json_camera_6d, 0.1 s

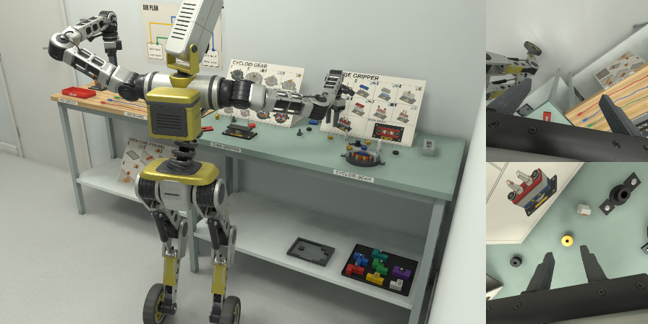R 403 -180 1988, 1 90 43, 45 38 -80, 42. L -577 -425 1960, 0 90 43, -18 -42 89, 110. Base. Camera 778, 0 -90 -43
{"right": {"position": [0.403, -0.180, 1.988], "rotation": [0.892, -0.201, 0.406, 0.453, 0.384, -0.805], "gripper": 0.042}, "left": {"position": [-0.577, -0.425, 1.960], "rotation": [-0.983, 0.081, -0.166, -0.185, -0.425, 0.886], "gripper": 0.110}, "base": [0.000, 0.000, 0.000]}

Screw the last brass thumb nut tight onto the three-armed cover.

{"right": {"position": [0.403, -0.177, 1.989], "rotation": [0.869, -0.220, 0.444, 0.495, 0.375, -0.784], "gripper": 0.042}, "left": {"position": [-0.577, -0.425, 1.960], "rotation": [-0.983, 0.081, -0.166, -0.185, -0.425, 0.886], "gripper": 0.110}, "base": [0.000, 0.000, 0.000]}
